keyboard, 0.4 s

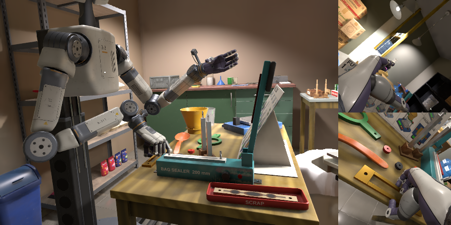R -64 322 882, 0 100 0, 93 0 -37, 20, tips 17 21 106, 17 69 107, 7 44 72, -10 40 64, -21 39 58. L 220 -63 1012, -7 -12 -99, -97 22 4, 96, tips 15 12 123, 21 -106 124, 4 -106 125, -13 -107 122, -28 -104 102. Base. Camera 317, -1 16 99, 100 6 0

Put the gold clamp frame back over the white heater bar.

R> r4 x16 thumb 0 3 -1 index 1 -3 -1 middle 0 0 -3 ring 0 0 -3 little 0 1 -2
